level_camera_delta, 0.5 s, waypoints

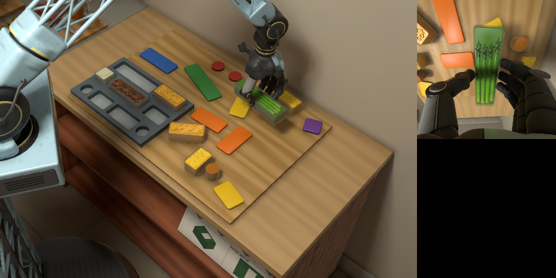R 181 1100 1147, 1 100 0, 76 -1 64, 48, tips 0 -36 175, 30 35 177, 0 35 178, -30 35 178. Base. Camera 1243, 1 75 66, 100 -2 0

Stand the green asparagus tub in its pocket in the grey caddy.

R314499593500494501485t500508498i500496499m500495499r500497499 B500500500
